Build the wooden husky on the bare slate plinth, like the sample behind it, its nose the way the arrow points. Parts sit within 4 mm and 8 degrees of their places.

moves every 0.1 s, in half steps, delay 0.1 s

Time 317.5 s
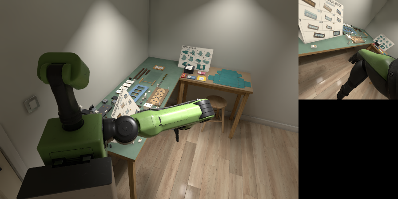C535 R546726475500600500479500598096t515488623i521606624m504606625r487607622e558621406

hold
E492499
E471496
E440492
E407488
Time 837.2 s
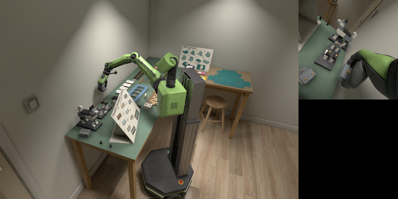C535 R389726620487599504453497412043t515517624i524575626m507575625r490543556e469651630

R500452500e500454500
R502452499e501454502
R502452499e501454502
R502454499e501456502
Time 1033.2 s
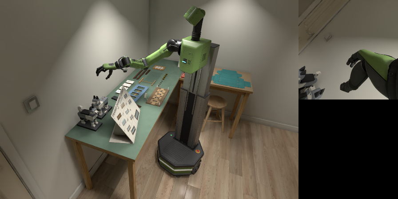C535 R404668575440579495426441468064t515507624i524586625m506586625r490540566e487669646

R458500553510472518500
R470496540510468512500
R482496528510466503500
R492496517510464497500
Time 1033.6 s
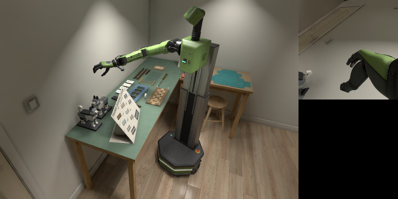C535 R395668586431572487442435451064t515507624i524586625m506586625r490540566e485649665

R501498508513464494500
R508500501514466490500
R515502496514466486500
R519502493515468482500
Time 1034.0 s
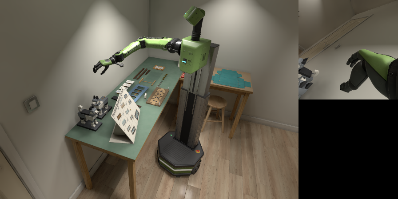C535 R394668588439575476455442432064t515507624i524586625m506586625r490540566e482628670

R522504489515470480500
R526506488515472478500
R528508486516472476500
R533508484518474476500
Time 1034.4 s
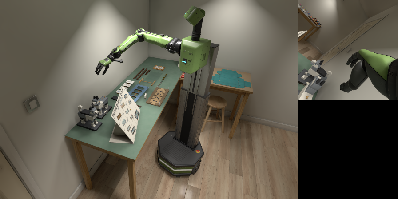C535 R400669586456586473465456417064t515507624i524586625m506586625r490540566e478610664

R535508485518476476500
R536508485518478474500
R538510485520480473500
R539510483520480473500
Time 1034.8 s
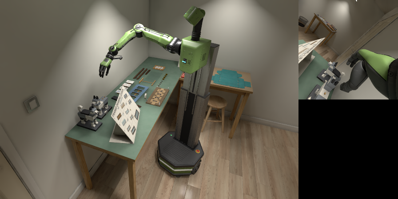C535 R409672583480596480476475406064t515507624i524586625m506586625r490540566e474597652

R541510484520482473500
R540508486520484475500
R532506488517488480500
R521504493512492486500
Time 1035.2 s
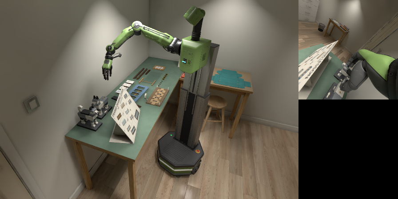C535 R417674581498600491484491402064t515507624i524586625m506586625r490540566e472592642

R512502498
hold
hold
R500500502500500500500
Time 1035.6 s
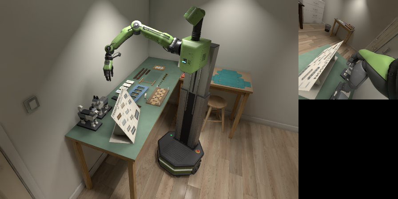C535 R420674580505600497487498401064t515507624i524586625m506586625r490540566e471590638

R500500500
B500500499
B502500491
B506500476
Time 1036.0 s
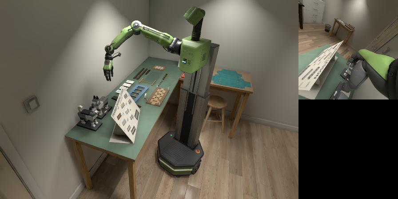C535 R420674580505600497487498401064t515507624i524586625m506586625r490540566e471590638

R500500502 B511500458
B515499443
R498502504 B517499434
B518499430
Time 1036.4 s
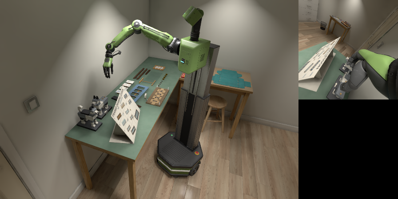C535 R416674596504600497477498403064t515507624i524586625m506586625r490540566e472590648

B517499432
B516499437
B513499448
B509499463
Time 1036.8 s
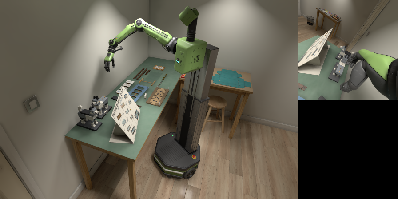C535 R413675626504600495458497409064t515507624i524586625m506586625r490540566e478590666

B505500481
R501498496
hold
hold
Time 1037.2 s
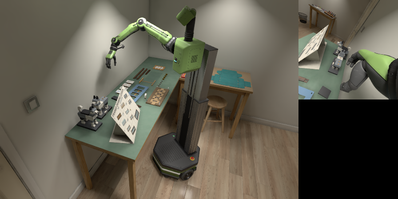C535 R413675637503600495451497413064t515507624i524586625m506586625r490540566e482590672

hold
R500500500
hold
hold
